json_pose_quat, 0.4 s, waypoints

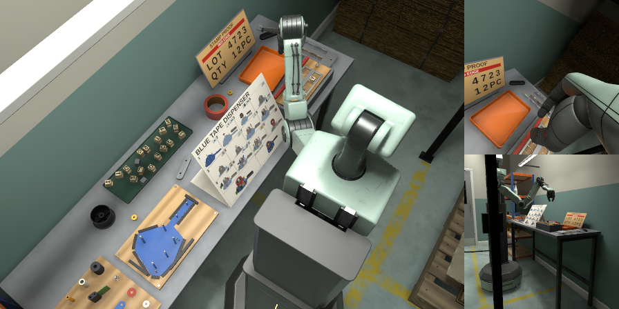R 589 439 1163, 0 12 -99, 97 24 3, 11, tips 19 35 148, 21 78 150, 8 52 89, -13 48 80. Base. Camera -426 -34 2296, 40 29 -87, 55 -84 -2
{"arm": {"position": [0.589, 0.439, 1.163], "rotation": [0.036, -0.613, -0.788, -0.049], "gripper": 0.011, "thumb": [0.019, 0.035, 0.148], "index": [0.021, 0.078, 0.150], "middle": [0.008, 0.052, 0.089], "ring": [-0.013, 0.048, 0.080]}, "base": [0.000, 0.000, 0.000]}

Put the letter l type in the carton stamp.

{"arm": {"position": [0.482, 0.536, 1.138], "rotation": [-0.008, -0.463, -0.886, -0.014], "gripper": 0.010, "middle": [0.008, 0.052, 0.090]}}
